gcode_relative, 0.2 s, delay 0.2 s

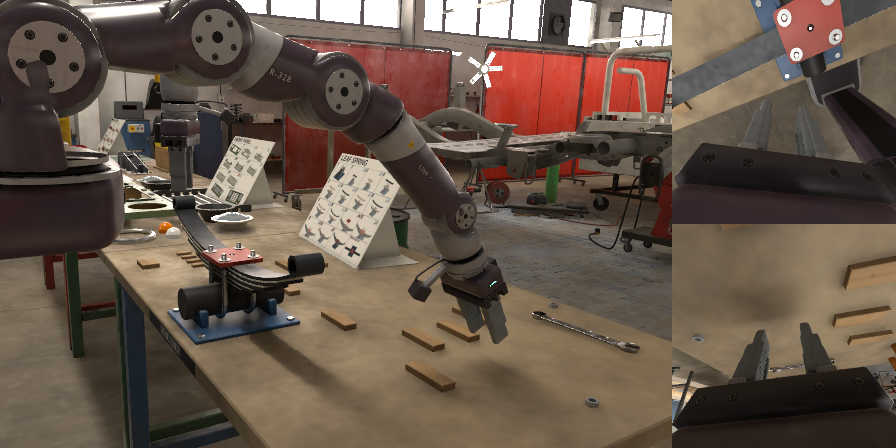R 685 -186 70, 44 1 -90, -1 100 0, 41. L 336 295 265, -1 0 -100, -55 -84 0, 32. Base. Camera -1 -824 425, 51 83 -20, 85 -52 2

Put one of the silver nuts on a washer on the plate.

T1 G91 G1 X0.3 Y0.4 Z-0.1
T2 G91 G1 X0.2 Y0.4 Z-0.2
M100 (base) 56.4 23.3 0.0
